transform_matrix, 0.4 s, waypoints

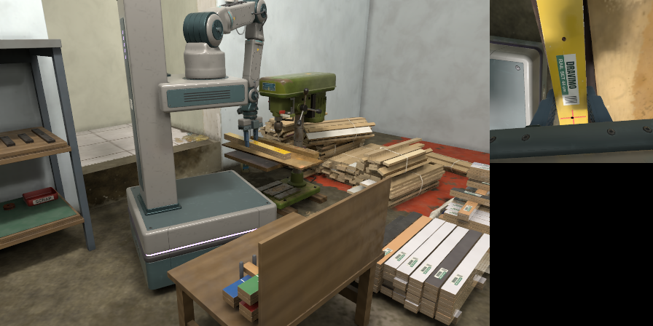R 334 197 368, 2 -5 -100, 97 22 1, 40. Base. Camera -356 -1255 831, 39 86 -33, 91 -42 -1
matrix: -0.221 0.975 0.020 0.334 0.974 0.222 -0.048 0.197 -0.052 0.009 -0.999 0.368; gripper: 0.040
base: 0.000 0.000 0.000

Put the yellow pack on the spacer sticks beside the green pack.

matrix: -0.071 0.997 0.006 0.362 0.996 0.071 -0.054 0.047 -0.054 0.002 -0.999 0.383; gripper: 0.030
